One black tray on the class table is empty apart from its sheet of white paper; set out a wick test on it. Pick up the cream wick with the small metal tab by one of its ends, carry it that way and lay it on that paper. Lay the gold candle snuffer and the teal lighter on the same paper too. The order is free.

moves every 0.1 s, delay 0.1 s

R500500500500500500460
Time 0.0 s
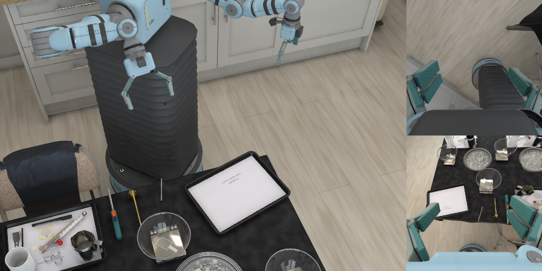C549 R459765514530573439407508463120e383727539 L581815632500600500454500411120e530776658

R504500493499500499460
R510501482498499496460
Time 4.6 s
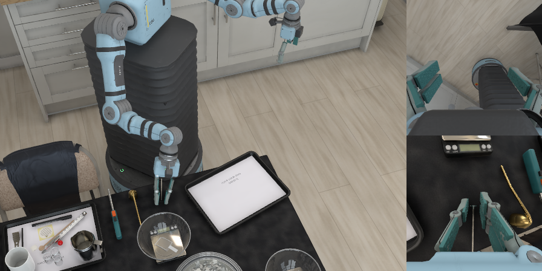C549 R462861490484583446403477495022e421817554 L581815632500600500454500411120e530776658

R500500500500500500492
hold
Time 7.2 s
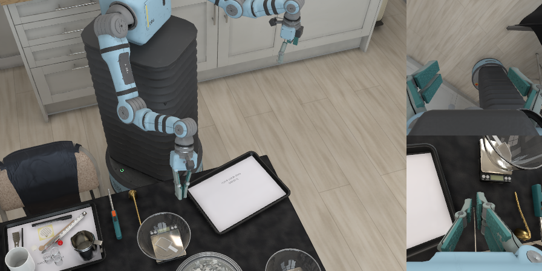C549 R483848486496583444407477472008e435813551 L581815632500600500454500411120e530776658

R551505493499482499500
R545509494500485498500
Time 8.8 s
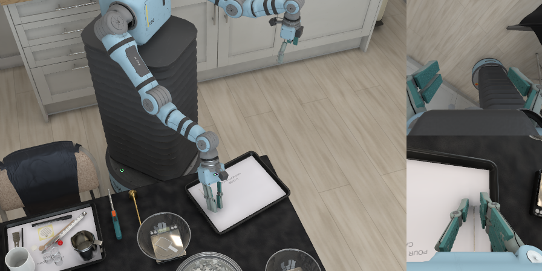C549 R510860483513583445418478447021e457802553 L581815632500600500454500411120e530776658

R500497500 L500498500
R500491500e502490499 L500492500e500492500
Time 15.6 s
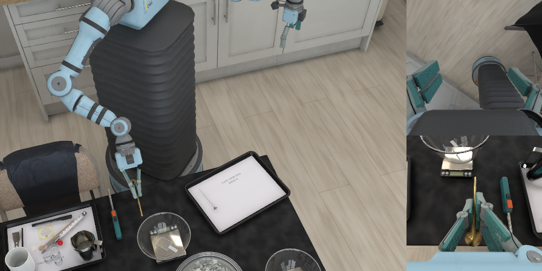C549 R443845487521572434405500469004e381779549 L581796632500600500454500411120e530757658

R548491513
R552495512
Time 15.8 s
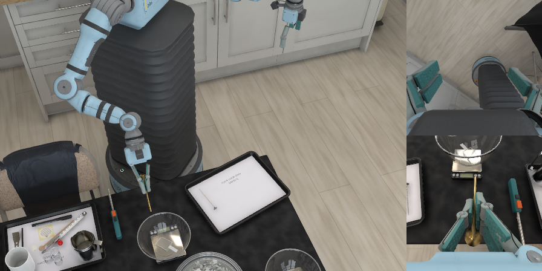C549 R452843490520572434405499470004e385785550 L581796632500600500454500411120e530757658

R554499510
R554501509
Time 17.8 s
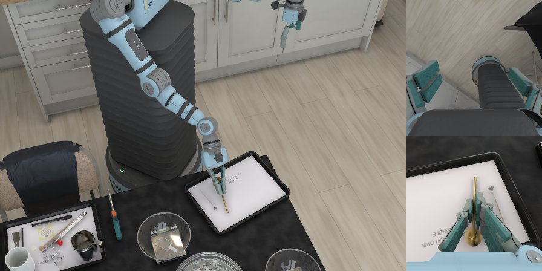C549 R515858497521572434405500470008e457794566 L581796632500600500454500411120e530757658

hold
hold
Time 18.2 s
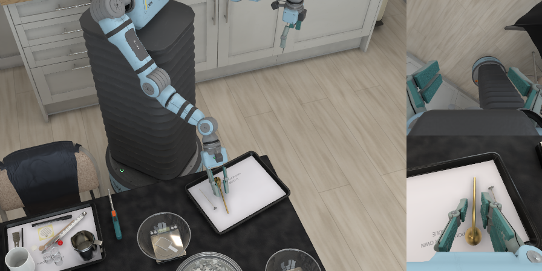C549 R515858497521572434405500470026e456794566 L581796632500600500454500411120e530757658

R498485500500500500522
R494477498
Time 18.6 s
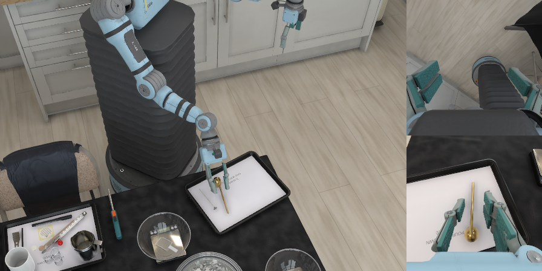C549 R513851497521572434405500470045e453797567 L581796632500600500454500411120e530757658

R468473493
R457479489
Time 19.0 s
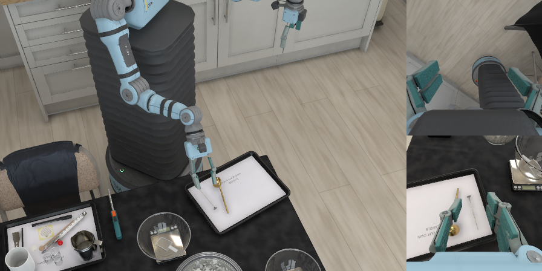C549 R498841494521572434405500470048e438802565 L581796632500600500454500411120e530757658

R444496487
R445500488
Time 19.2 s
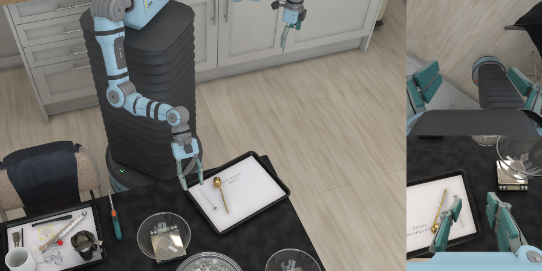C549 R487839491521572434405501470048e426802561 L581796632500600500454500411120e530757658

R444502488
R443505488
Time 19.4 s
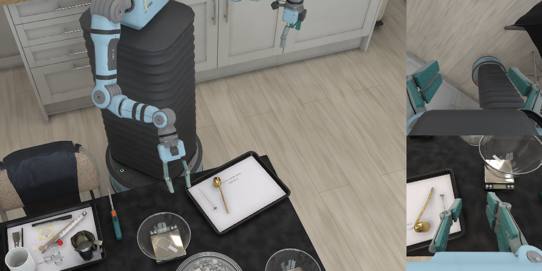C549 R475840489521572434405501470048e414800557 L581796632500600500454500411120e530757658

R445507488
R444508488
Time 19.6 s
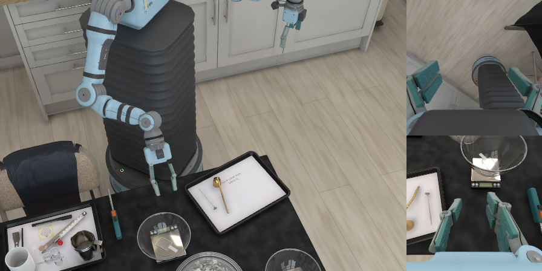C549 R463841486521572434405501470048e401795553 L581796632500600500454500411120e530757658

R446508488
R445509488500501501500
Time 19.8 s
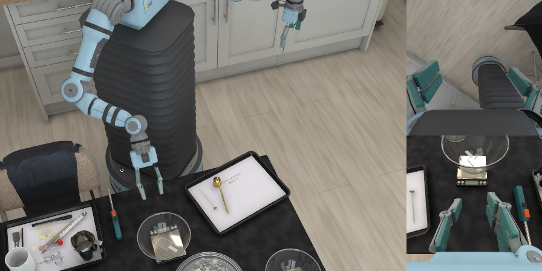C549 R452843484522572434405501470048e391788550 L581796632500600500454500411120e530757658

R446510489
R451509490
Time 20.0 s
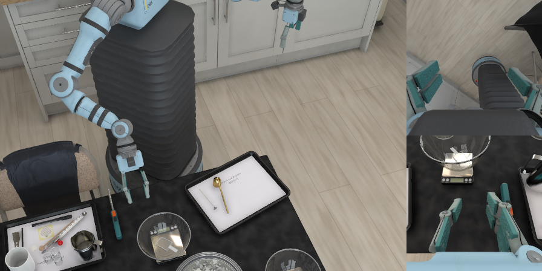C549 R441845481521572434405501470048e383779547 L581796632500600500454500411120e530757658

R457507491
R464506492
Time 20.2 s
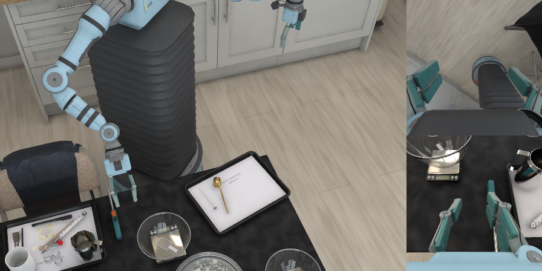C549 R431847479521572434405501470048e378772545 L581796632500600500454500411120e530757658

R473504495
R485501497
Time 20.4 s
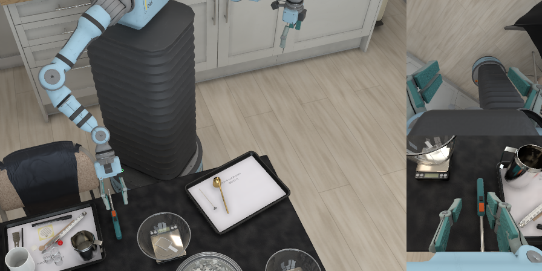C549 R424848478521572434405501470048e376767544 L581796632500600500454500411120e530757658

R495500499
R500500500500501500500
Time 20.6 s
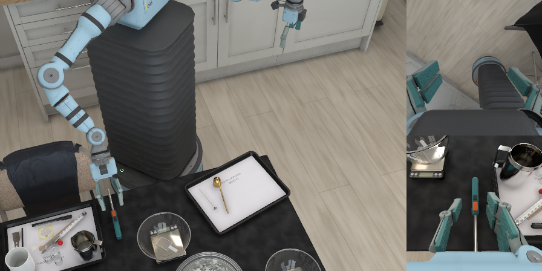C549 R421848477521572434405500470048e376765543 L581796632500600500454500411120e530757658

hold
R500501500
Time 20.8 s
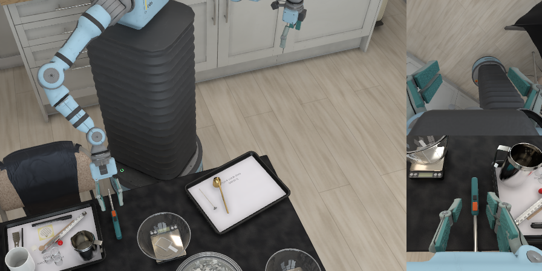C549 R421848477521572434404501471048e376765543 L581796632500600500454500411120e530757658

R499509496
R500517492
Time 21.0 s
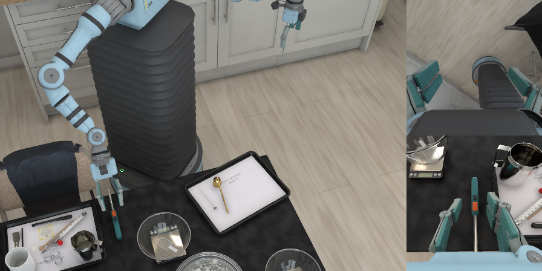C549 R421849477521572434404500471048e376766543 L581796632500600500454500411120e530757658

R501521491499500500500
R502520493499500500490
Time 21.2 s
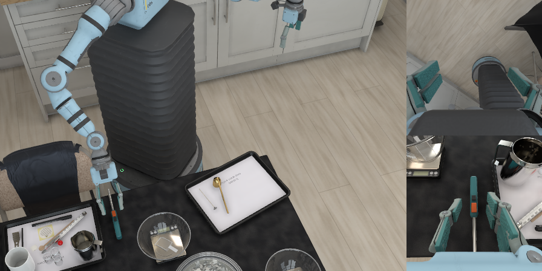C549 R421853475520572434404501471048e377772546 L581796632500600500454500411120e530757658

R501516497
R501511499
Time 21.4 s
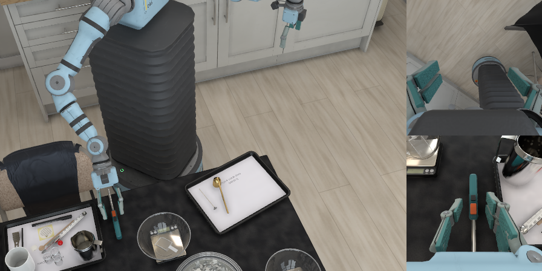C549 R422857473521572433404500471039e379778548 L581796632500600500454500411120e530757658

R500506500
hold
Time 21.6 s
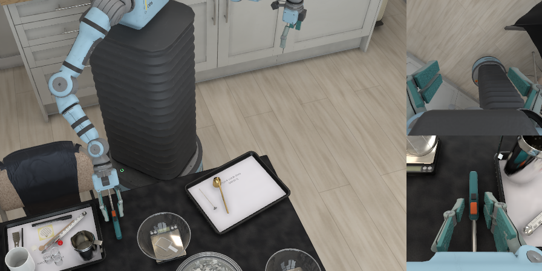C549 R422859473521572433404500471038e381781550 L581796632500600500454500411120e530757658

hold
R500499500500500500473
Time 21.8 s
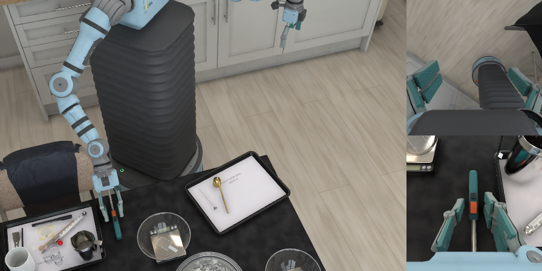C549 R422860473520571433404500471038e381782550 L581796632500600500454500411120e530757658

hold
hold
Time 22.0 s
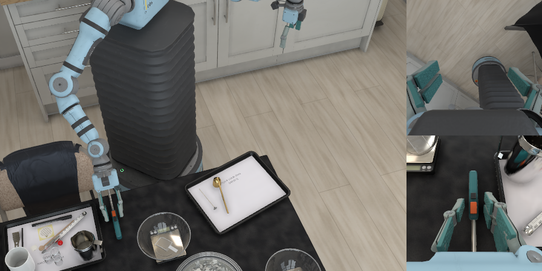C549 R422859473521572433404500471034e381781550 L581796632500600500454500411120e530757658

hold
hold
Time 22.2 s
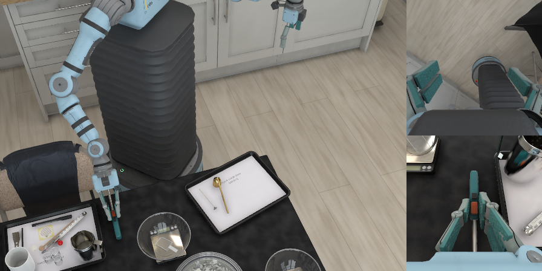C549 R422859473520572433404500471017e381781550 L581796632500600500454500411120e530757658

hold
hold
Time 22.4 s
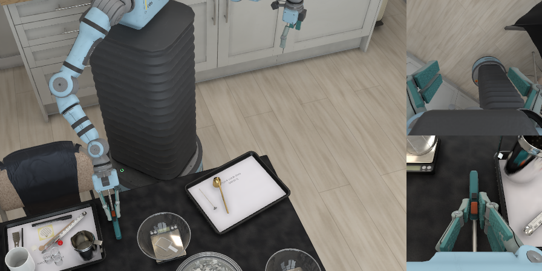C549 R422859473520572433404500471017e381781550 L581796632500600500454500411120e530757658

R500496500
R500492500
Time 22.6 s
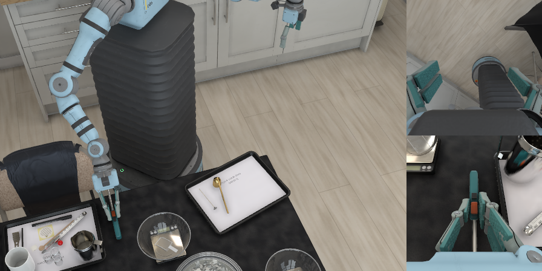C549 R422859473520572433404500471017e381781550 L581796632500600500454500411120e530757658

R500486500
R500482501
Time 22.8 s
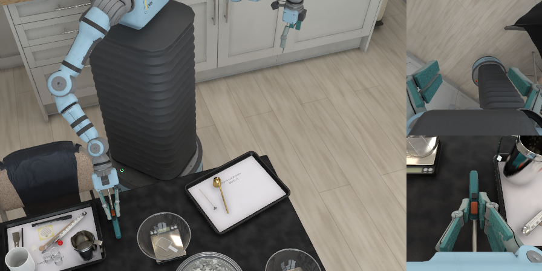C549 R422857473520572433404500471017e381780549 L581796632500600500454500411120e530757658

R500481500
R500483500
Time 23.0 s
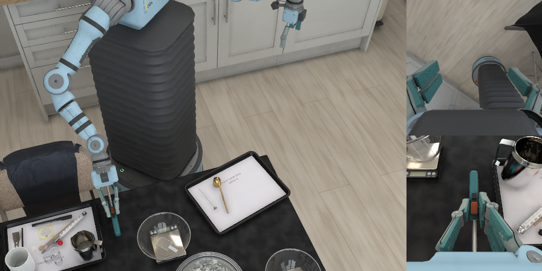C549 R422853473520572433404500471017e379775547 L581796632500600500454500411120e530757658

R500490500
hold
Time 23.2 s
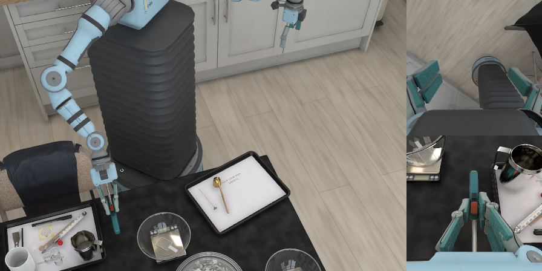C549 R422850473520572433404500471017e377771545 L581796632500600500454500411120e530757658

R500499500
hold
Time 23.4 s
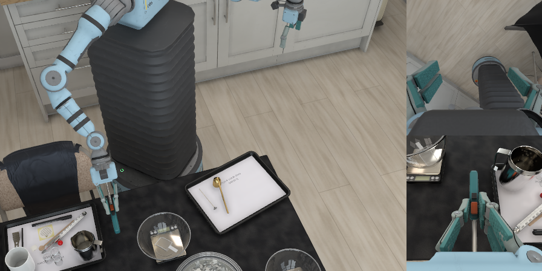C549 R422850473520572433404500471017e377770544 L581796632500600500454500411120e530757658

hold
R503488497
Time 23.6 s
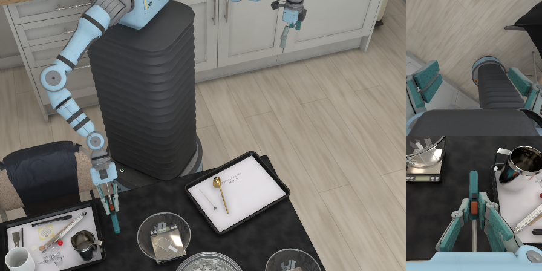C549 R422849473521572433404500471017e377769544 L581796632500600500454500411120e530757658

R508476494
R518466493500502501500
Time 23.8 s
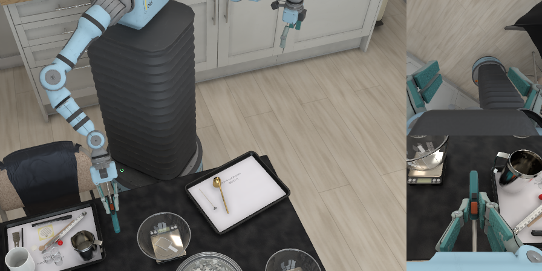C549 R422846472521571433404500471017e377768543 L581796632500600500454500411120e530757658

R528463495500503501500
R536464499500503500500
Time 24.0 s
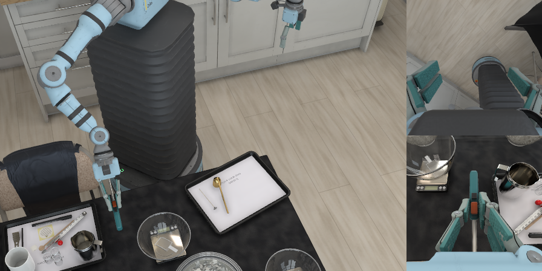C549 R427839471519572433404500473017e379760538 L581796632500600500454500411120e530757658

R540468502500503500500
R540474504500504499500
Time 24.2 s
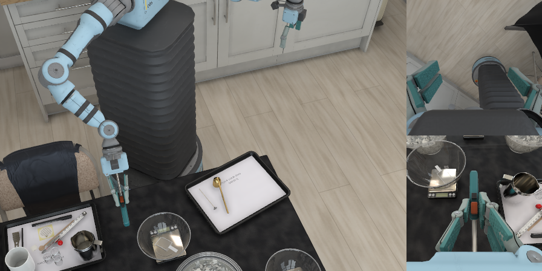C549 R434832471517572432403499475017e382754534 L581796632500600500454500411120e530757658

R538479506499503499500
R538481507499503499500
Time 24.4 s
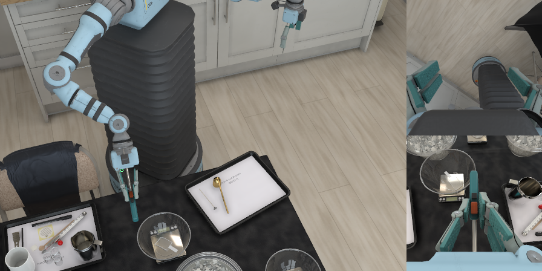C549 R442827472515572432402499478017e384759535 L581796632500600500454500411120e530757658

R540482507499503499500
R544483509500503499500
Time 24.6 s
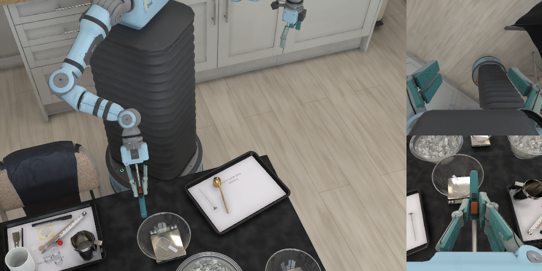C549 R450823474513572432402499481017e387768537 L581796632500600500454500411120e530757658

R547482511499503500500
R550481513499503500500
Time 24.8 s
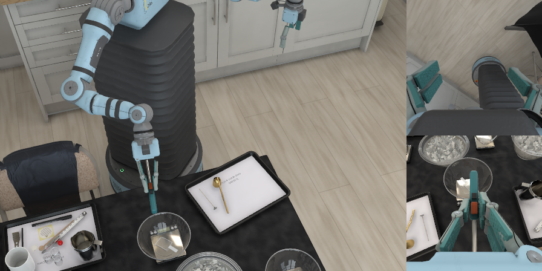C549 R459819476511572432401500483017e395778539 L581796632500600500454500411120e530757658

R552481514499504499500
R553482514500504499500
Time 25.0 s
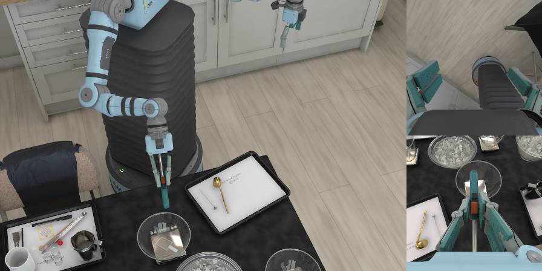C549 R470815478509572431401499486017e408787542 L581796632500600500454500411120e530757658

R552483515499504500500
R551483516499504500500
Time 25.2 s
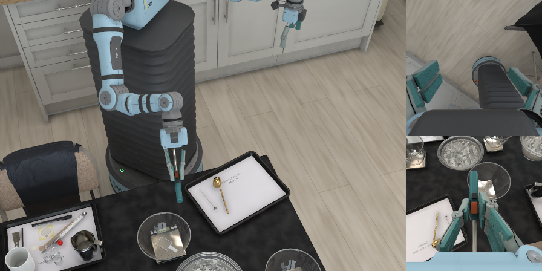C549 R481811481507572431401500489017e423791546 L581796632500600500454500411120e530757658

R550484516499504499500
R552484517500504499500
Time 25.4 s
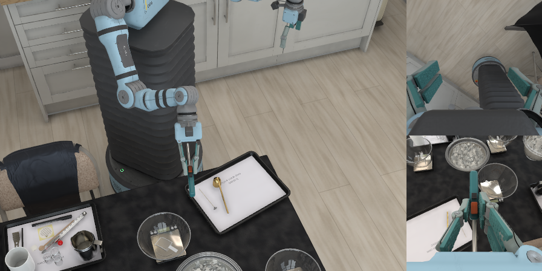C549 R491808484505572431400499492017e438792550 L581796632500600500454500411120e530757658

R552484518500503499500
R551485519499503499500
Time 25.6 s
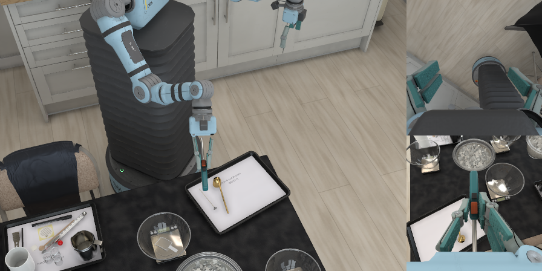C549 R502805488502573431400499496017e451790555 L581796632500600500454500411120e530757658

R550486519499503499500
R546488518500503499500
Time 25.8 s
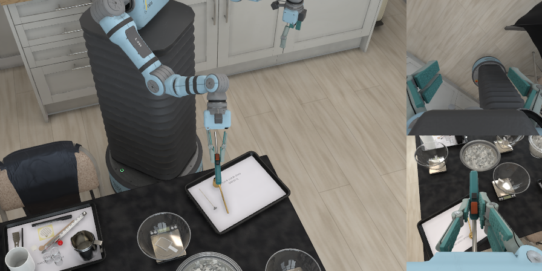C549 R513802492500572431400499498017e462785559 L581796632500600500454500411120e530757658

R540490516500502499500
R533493514
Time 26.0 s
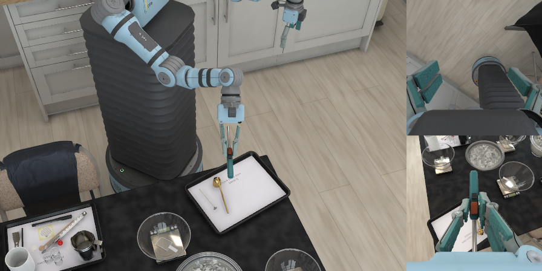C549 R522799496498572431400499501017e471778563 L581796632500600500454500411120e530757658

R525495511500500499500
R519497508
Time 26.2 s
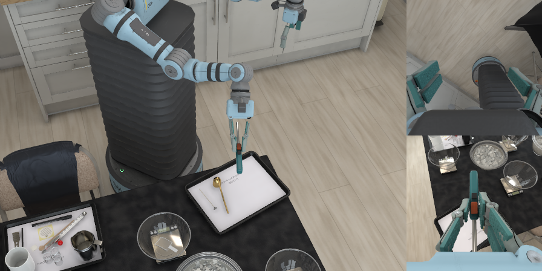C549 R529798499498572430400499501017e477771565 L581796632500600500454500411120e530757658

R513499506
R508500504
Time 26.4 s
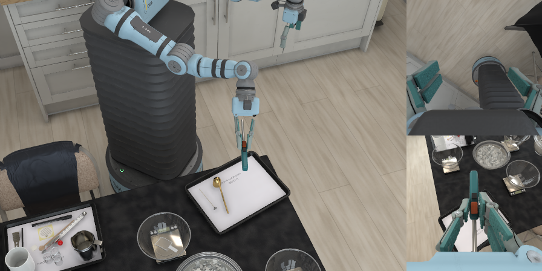C549 R532797500498572430400499502017e480767566 L581796632500600500454500411120e530757658

hold
hold
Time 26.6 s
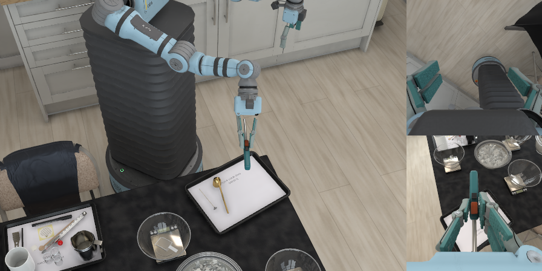C549 R534797501499572431400499501017e481764567 L581796632500600500454500411120e530757658

hold
hold
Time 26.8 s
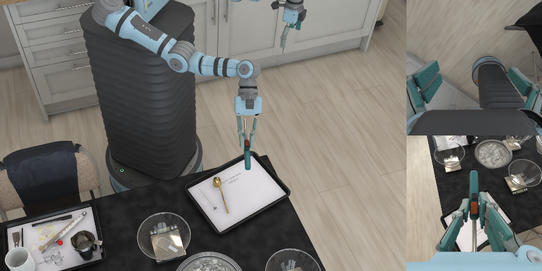C549 R534797501499572431400500501017e481764567 L581796632500600500454500411120e530757658

R499503500e500503500 L500502500e500503500
R499508500e500508500 L500508500e500508500
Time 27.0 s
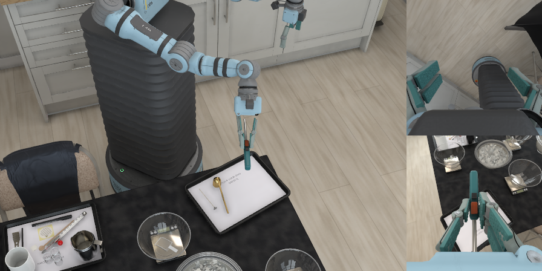C549 R534797501499572431400500501017e481765567 L581796632500600500454500411120e530757658

R500514500e500514500 L500514500e500514500
R500518500e500519500 L500518500e500519500
